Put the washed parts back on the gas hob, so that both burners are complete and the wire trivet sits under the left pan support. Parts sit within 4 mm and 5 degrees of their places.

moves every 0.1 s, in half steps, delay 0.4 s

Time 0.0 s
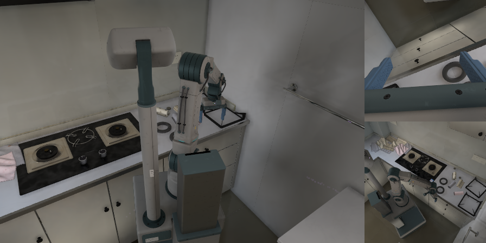C534 R544692528500600501403500477110e513591456

hold
B495500494
B482500479
B466501460
R504498493 B454502445
B450503440
B454502446
B466502461
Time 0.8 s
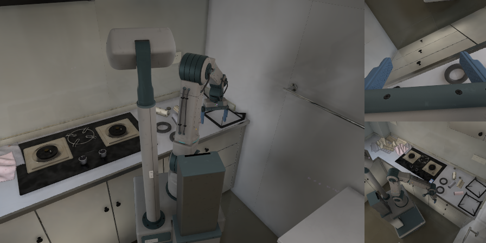C534 R548692523500600500402500481110e514591453

B482501481
B501500490
R499502506 B518500482
B532499462
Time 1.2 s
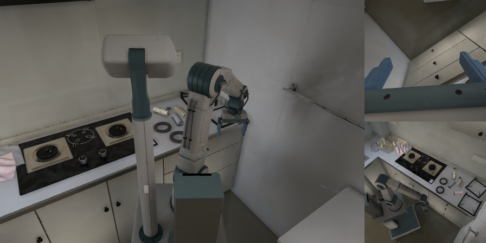C534 R566692495500600501400500497110e521591433

B542498444
R504500501 B547497436
B548497436
B543498443
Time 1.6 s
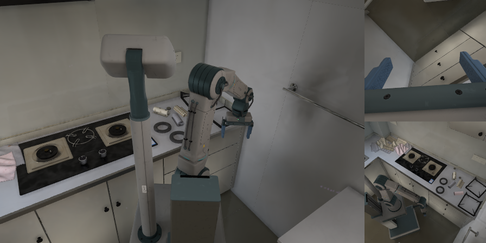C534 R571692494500600501400500502110e523591430

B534499457
B520499474
R497498497 B508500492
B502500508
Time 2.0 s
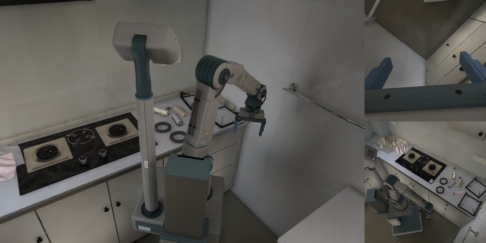C534 R588692502500600501402500521110e529591448

B505500521
B510500532
R499502504 B514500541
B517501550
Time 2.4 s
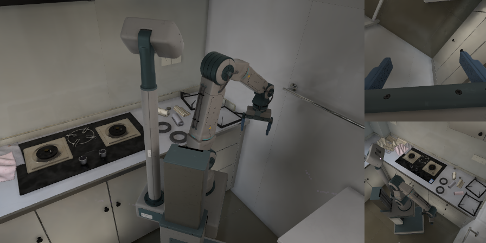C534 R595692505500600501404500527110e533591456

R498500501 B520501558
B523501565
B525501571
B527502577
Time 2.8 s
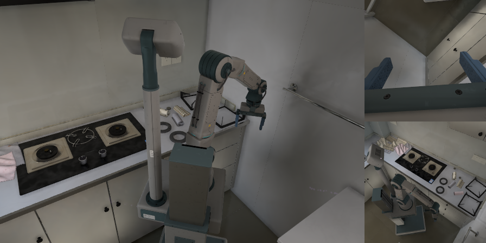C534 R588692516500600501402500518110e532591461

B528502581
B528502582
B528502581
B527502581
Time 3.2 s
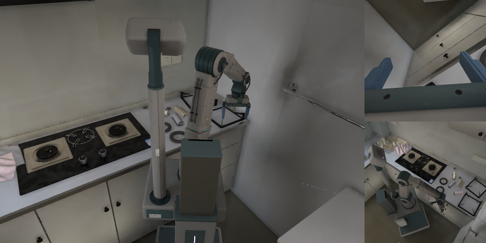C534 R572692538500600501400500498110e528591472

B527502578
B525502573
B523502567
B521502559
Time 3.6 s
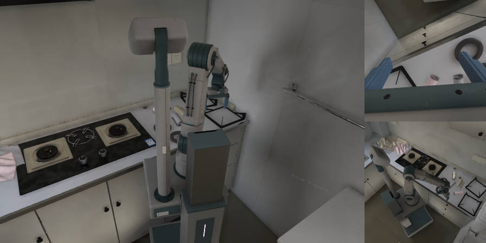C534 R547692560500600501403500474110e521591485

B518501551
B515501541
B511501532
B508501522
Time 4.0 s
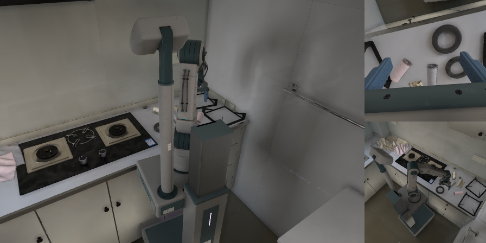C534 R522692573500600501411500454110e511591495

R502500500 B504501511
R504500501
hold
hold
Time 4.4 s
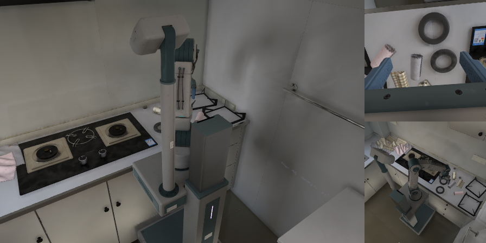C534 R506692579500600501417500444110e504591500

hold
R500504500500500500460 B500500500
R501522502503494503460
R501546504507488506460
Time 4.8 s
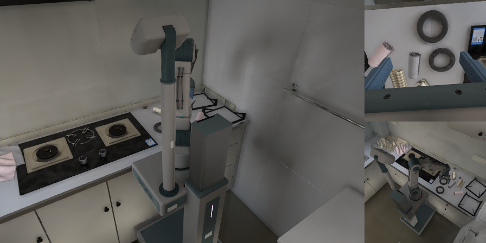C534 R505692579500600501418500443110e503591501

R502576509510480509465
R501596511512476511500
R501608511513472514500
R501610511513472516500
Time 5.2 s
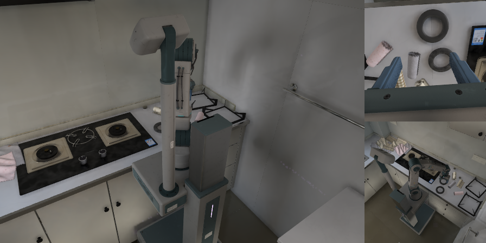C534 R506695580498600502419500441068e504591502

R503610511513472516500
R503608511513470516500
R501604511513472516500
R500596508513474516500
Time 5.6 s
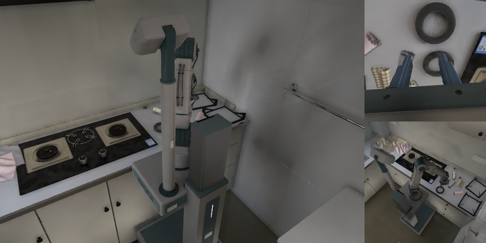C534 R506716582489599509431499427042e505593513

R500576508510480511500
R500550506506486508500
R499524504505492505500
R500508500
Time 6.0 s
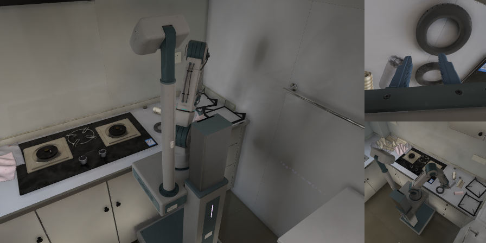C534 R507739584476596514448499415042e519603533

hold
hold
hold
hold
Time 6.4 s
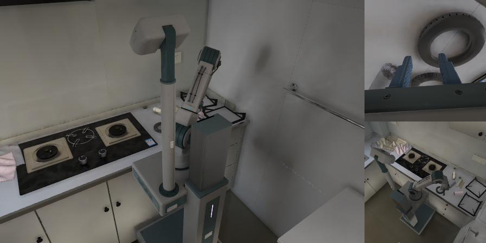C534 R507749585469594516456500410042e534613541

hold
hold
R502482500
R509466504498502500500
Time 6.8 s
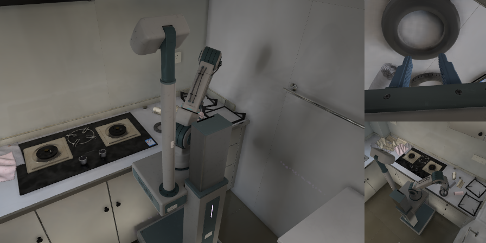C534 R507749585469594516455500410042e535613541

R534466513498510500500
R560480525500518500500
R573500529500522500500
R565518527500520500500
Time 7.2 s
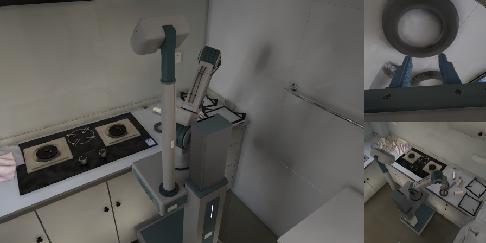C534 R507747585469594516455500411042e534612540

R539528516500512500500
R515532506500506500500
R502520500
hold
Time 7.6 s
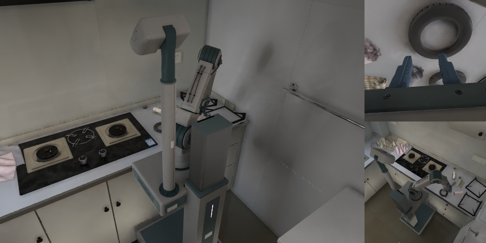C534 R520744590472594519444500417042e534610537

R500500500
hold
R500504502
R493520504
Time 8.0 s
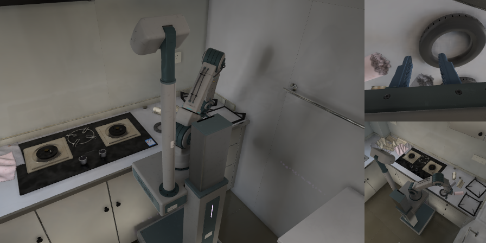C534 R523749591472594520441500419042e539614540

R488536507502500499500
R492538508
R497530503
R500518500
hold
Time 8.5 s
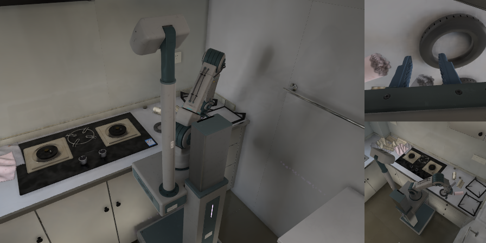C534 R523751592472594520441500419042e540616541

hold
R500498500500500500460
R500500500500500500460
R500500500500500500475
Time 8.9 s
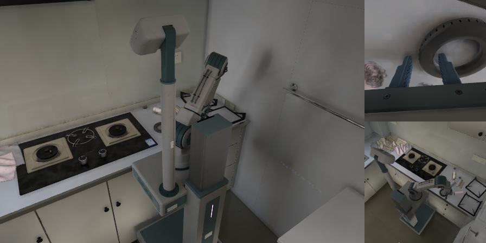C534 R521757593473594521441501419042e544621545

hold
R500498500
R500486500
R500470498
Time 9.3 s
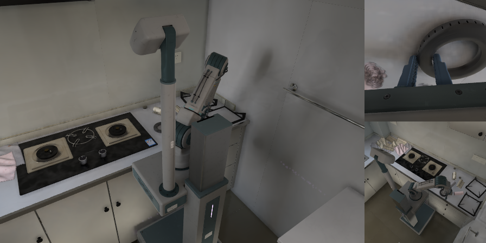C534 R522757593473594521441501419025e544621545

R499456498
R498448500
R500454500
R500468500
R500484500
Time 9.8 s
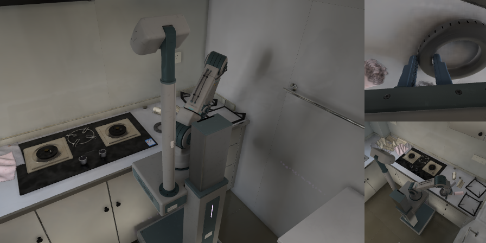C534 R522755593473594521441501419025e543619544

R500494500
hold
hold
R488482497
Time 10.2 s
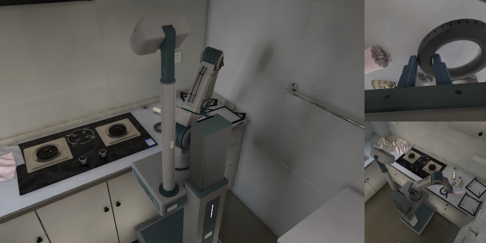C534 R521746592473594521441501419025e537612539

R473468491498500500500
R441470481497500497500
R412482471495500495500
R397492468493502494500
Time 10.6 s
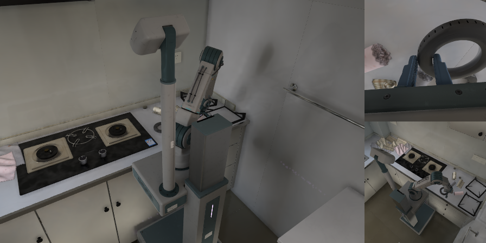C534 R521745592473594521441501419025e536612538

R393498465493502494500
R393500465493500494500
R395500467493500494500
R395498467495502495500
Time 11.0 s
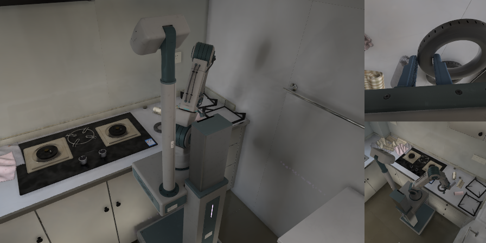C534 R507739588476595519441501419025e526606535

R393498467495502495500
R393500467495500495500
R391500468495500495500
R391498466495500497500
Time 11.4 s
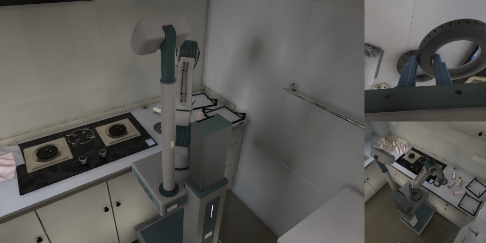C534 R484740581481597515440500420025e508603536

R392498464495502497500
R393500467497502497500e404510457
R391500468497500497500e409514454
R389498467499500498500e421516455
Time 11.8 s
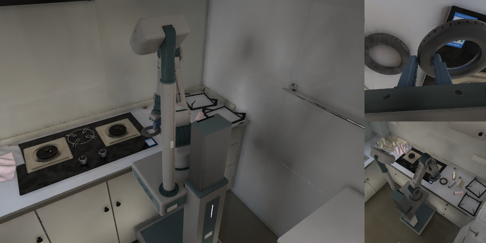C534 R461740574485598513439501421025e487602532

R391498468e430518457
R391498468498502500500e436520459
R391500468
R392500468500500502500
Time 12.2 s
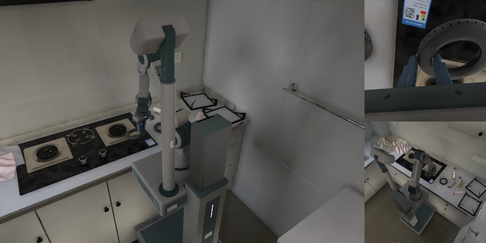C534 R437740567488599510438500421025e467604523

R392498470501500502500
R390498470501502502500
R390498470503502505500
R390498470
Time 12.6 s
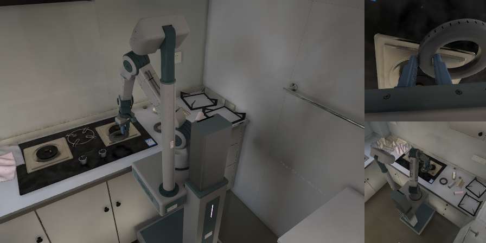C534 R414740560489599510437501422025e452609514

R392498470503502505500
R390498470504502507500
R390498470504500507500e453544459
R390498472504500507500e453550459
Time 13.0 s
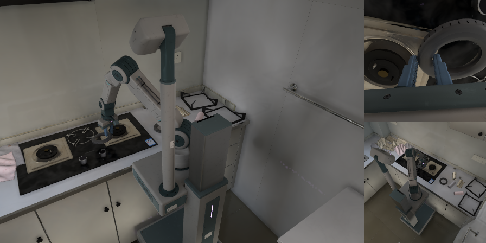C534 R390740554487598512436501423025e441615505

R390500472504502507500e455554466
R390498472506502508500e457556473
R390496472506502508500
R390498472504502507500
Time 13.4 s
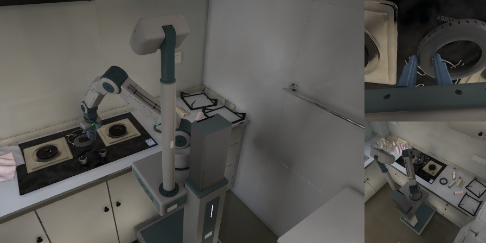C534 R366739547483597515436500423025e431624497

R389498474504500507500
R393500475506500510500
R401502475
R432512483503502505500
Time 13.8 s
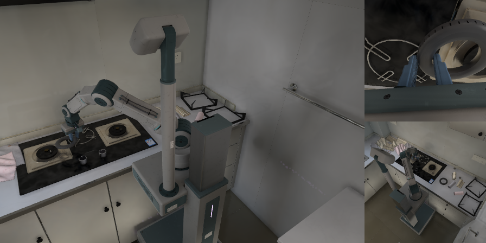C534 R343739540479596519435501424025e421636490

R464522495
R488516499501500504500
hold
hold
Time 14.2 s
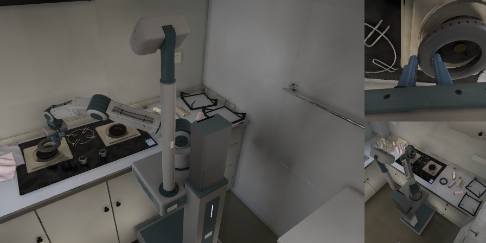C534 R321740534475594522434501424025e413653489

hold
hold
R498512500
R494522499
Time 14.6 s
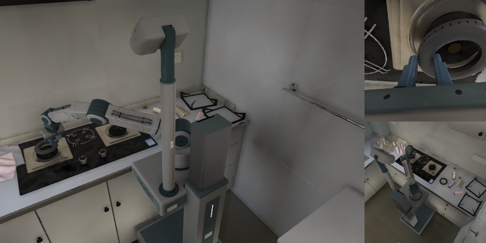C534 R318743534474594523434500425025e411659490

R494526499
R496518499
R500514500
R500512500
hold
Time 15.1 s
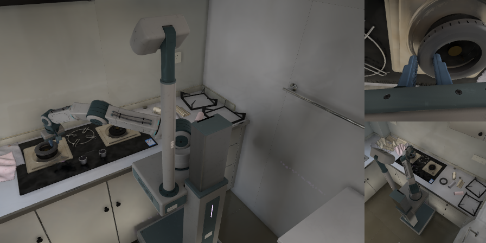C534 R318746534474594523434500425025e411662490

hold
hold
R500500500500500500510
R500500500500500500505
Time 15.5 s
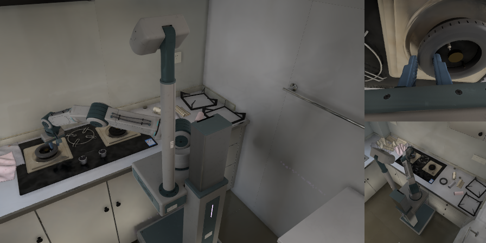C534 R317750534474594523434500425025e410664490

hold
hold
hold
hold
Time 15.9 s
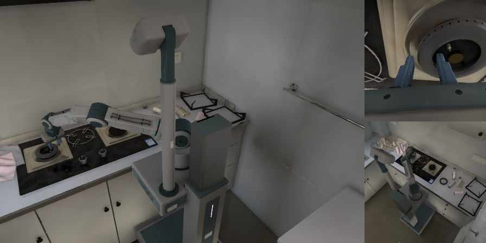C534 R317750533474594523434500425035e410664490

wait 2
R506478501
R515460506499498498512
R544456515499494498500
R576470526499492498500
R596480529500490500500
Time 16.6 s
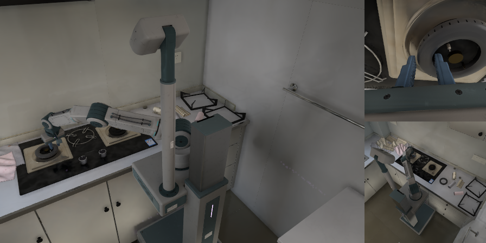C534 R317750533474594523434500425030e410664490

R604492531500488500500e541412510
R605500533499488498500e542424523
R605502535499488498500e543432536
R603500532499488498500
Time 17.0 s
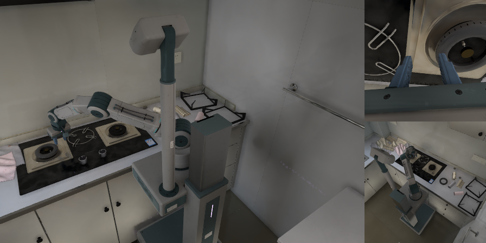C534 R328742538474594521437500422042e414651490

R603500532499488498500
R603500534499488498500
R605500535499488498500
R603500534499488498500
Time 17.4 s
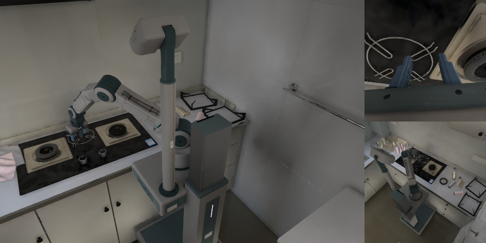C534 R351742545472594519445500417042e424633495

R603500534499488498500
R603502534499488498500
R603500534499488498500
R603500534499488498500
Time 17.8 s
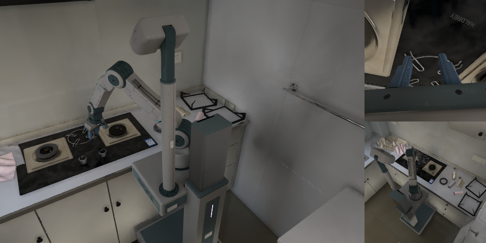C534 R373742553472595516452500412042e435621506

R602500536499488498500
R602502536499488498500
R602500536500488498500
R603500534499488498500
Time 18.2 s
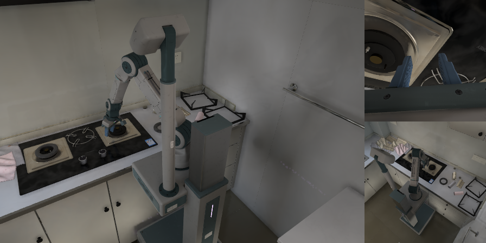C534 R395742560472595513460501408042e449614520

R603500534499488498500
R602502536499490498500
R602502536500490498500
R602502536500488498500
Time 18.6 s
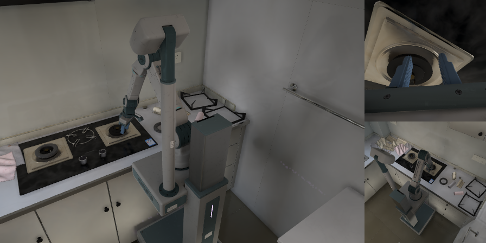C534 R417742568473596510468501405042e465610532

R603502534499488498500e573500521
R602502536499488498500e570502518
R600504536499488498500e568504515
R596514535500490500500e565512521
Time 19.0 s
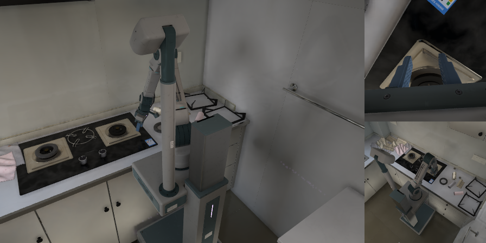C534 R439742576474596508476501403042e482608540

R583524529500492500500e555520526
R553532518500494498500e536524530
R523534508e515524529
R505524503e504516517
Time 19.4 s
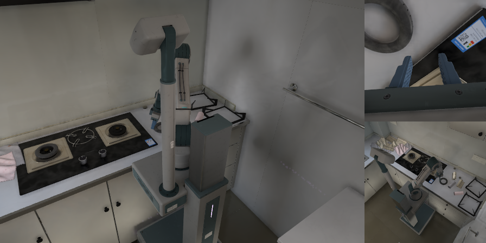C534 R461743584474597504486501401042e498609545

R501508502500500500500e499506506
hold
hold
R497516503
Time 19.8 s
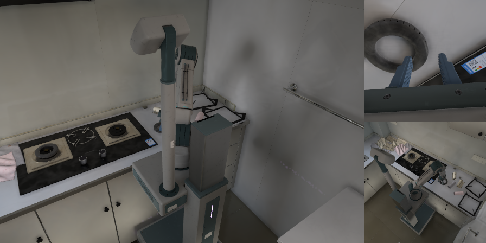C534 R471750587475597503489501401042e507614550

R494532507
R494536507
R497526503
R500514500
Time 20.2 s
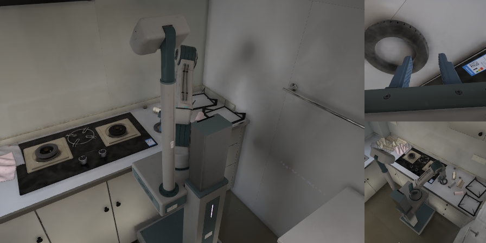C534 R471750587475597503489501401042e507614551

hold
hold
R500498500500500502460
R498498500500500502460
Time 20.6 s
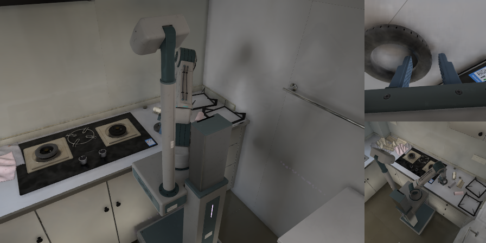C534 R470757588475597503489500401042e506619556

R500500500500500500460
R500500500500500498490
R500498500500500500490
R500486500500500500490
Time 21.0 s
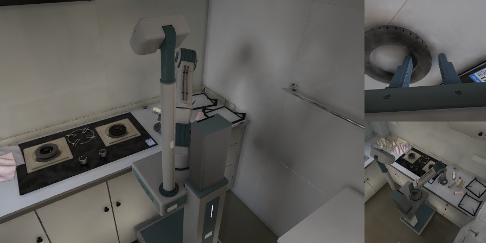C534 R470757588474597503489500401028e507620557

R500470500
R500456500
R500448500
R502456500
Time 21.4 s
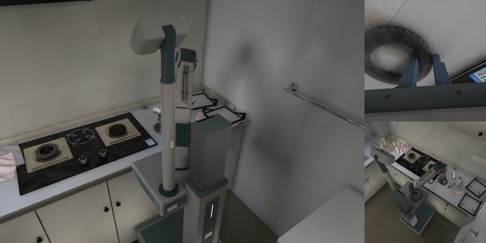C534 R470757588474597503489500401023e507620557

R500468498
R500484500
hold
R502498500
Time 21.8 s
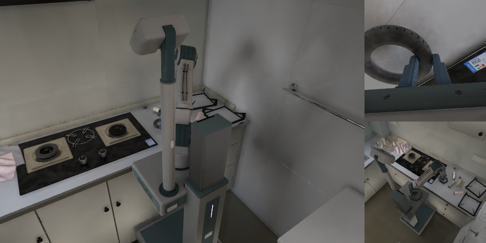C534 R470748588474597503489500401023e506614551

hold
R498496500
R488484497
R475472494
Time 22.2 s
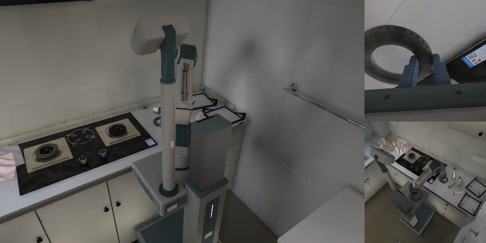C534 R470745588474597503489500401023e506611548

R444472486502496500500
R414482480502492500500
R397492476500492500500
R393496475500492500500
